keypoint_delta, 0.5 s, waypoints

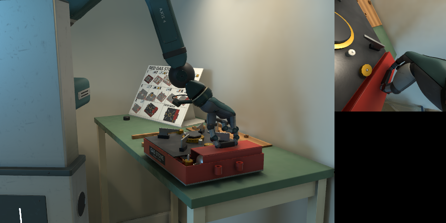R 170 285 978, 15 93 -33, 92 -1 40, 30, tips 14 15 124, 15 76 125, 6 45 62. Base. Camera 383, 0 19 98, 100 1 0

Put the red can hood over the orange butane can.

R500500500490500496510500504t500493500i500509500m500499506 B500500500
